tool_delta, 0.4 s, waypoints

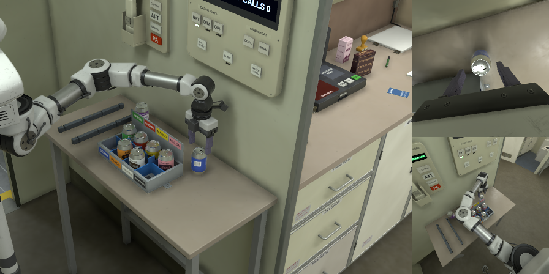R 24 1042 1491, 0 100 1, 68 1 -73, 72. Base. Camera 1152, 2 56 83, 100 -4 0

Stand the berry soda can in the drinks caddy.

R499501532500500500500 B500500500
